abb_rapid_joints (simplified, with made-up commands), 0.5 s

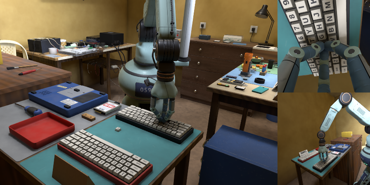R joints -2 34 106 0 33 -97, 473 14 868, 0 0 -100, -16 99 0, 0, tips 0 -6 147, 7 4 147, -6 4 148. Torso joints 285. Base. Camera 1238 -121 1257, -93 5 -35, 5 100 3
MoveAbsJ [-1.5,33.9,105.8,0.0,33.0,-97.4], v10, fine, tool0;
g_MoveTo 0.0;
Set_thumb [0.0,-6.5,147.1];
Set_index [7.4,4.2,146.7];
Set_middle [-5.5,4.2,147.6];
Set_torso [285.2];
Set_base [0.0,0.0,0.0];

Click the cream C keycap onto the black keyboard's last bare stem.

MoveAbsJ [6.7,33.0,103.9,1.9,35.9,-106.1], v150, fine, tool0;
g_MoveTo 22.7;
Set_thumb [0.0,-19.5,146.7];
Set_index [16.4,9.4,146.8];
Set_middle [-16.3,9.3,146.7];
Set_base [-0.1,0.0,0.0];
